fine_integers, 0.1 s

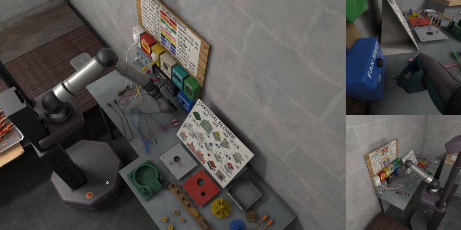R 645 -259 35, 56 -25 -79, -41 -91 0, 0, tips 17 37 124, 16 58 125, 7 45 63, -10 42 56, -22 41 51. Base. Camera 27 -1000 1634, 32 39 -87, 79 -61 1
64457,-25920,3543,27816,-5968,9622,0,1662,3659,12420,1578,5809,12528,661,4502,6264,-982,4156,5614,-2192,4131,5115,0,0,0

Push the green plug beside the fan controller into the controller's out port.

64730,-27920,4582,28670,-3537,9962,0,1819,4715,12111,1791,4707,12139,657,4511,6254,-984,4279,5558,-2135,4073,5157,4,0,1
